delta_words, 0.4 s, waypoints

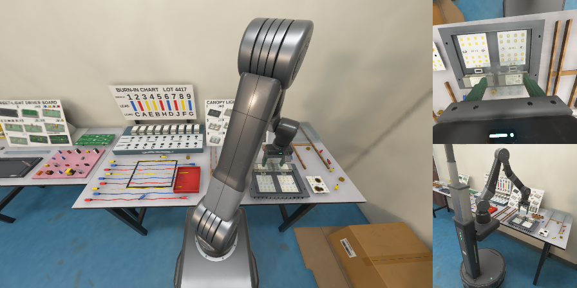R 281 582 441, 0 100 0, -100 0 -2, 80. Base. Head 0 45. Camera 709, 0 71 71, 100 0 0

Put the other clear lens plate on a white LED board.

R right 70 down 19 near 48 ccw 2 close 5 B500500500 E498500
